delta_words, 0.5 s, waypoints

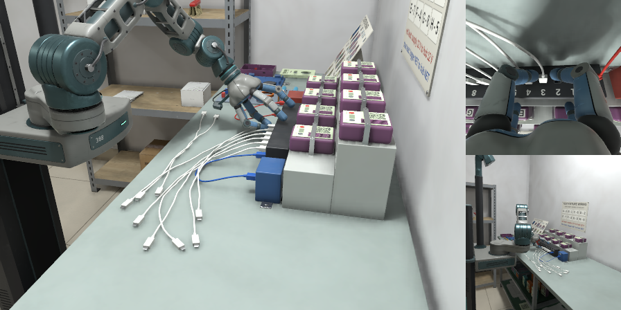R 105 422 1095, 66 72 -22, 71 -49 51, 89, tips 0 -25 156, 30 0 156, 0 82 157, -87 0 158. Base. Camera 1276, 0 44 90, 100 1 0

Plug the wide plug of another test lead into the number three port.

R left 16 away 2 ccw 4 tipright 1 close 1t500501500i500500501m500500500r500500500 B500500500
